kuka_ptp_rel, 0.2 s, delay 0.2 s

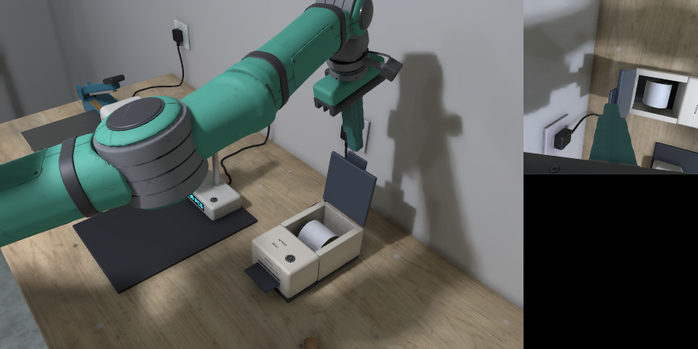R joints -1 104 -92 48 -83 84 -72, 813 353 260, 21 14 -97, -82 -51 -25, 0. Camera 559 -417 767, 8 80 -59, 100 -10 0

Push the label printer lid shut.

PTP_REL {A1 1.56, A2 -1.38, A3 -0.54, A4 3.46, A5 -0.64, A6 -1.82, A7 1.88}
